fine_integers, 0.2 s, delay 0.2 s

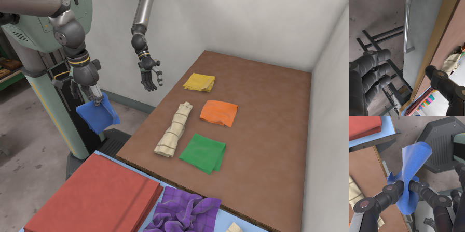R 342 -156 976, 0 -1 -100, -99 17 0, 1, tips 0 -12 145, 23 77 145, 0 7 147, -23 78 145. L 349 208 806, 60 -40 -69, 76 0 65, 52, tips 0 38 145, 23 -32 146, 0 -32 146, -23 -32 146. Base. Camera 844 -506 1429, -34 63 -70, 89 46 -2
34171,-15647,97636,20186,-23981,83,59,0,-1171,14477,2303,7745,14502,0,658,14700,-2303,7798,14537,34941,20825,80587,17858,15316,2737,5189,0,3751,14468,2303,-3189,14627,0,-3208,14646,-2303,-3178,14615,0,0,0

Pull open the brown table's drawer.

34151,-15643,97708,20183,-23993,80,0,0,396,13705,2303,7754,14495,0,-1775,13354,-2303,7790,14544,35046,20562,77533,17049,15062,5803,4850,0,3418,14473,2303,-3199,14612,0,-3240,14665,-2303,-3186,14600,-3,-1,-3
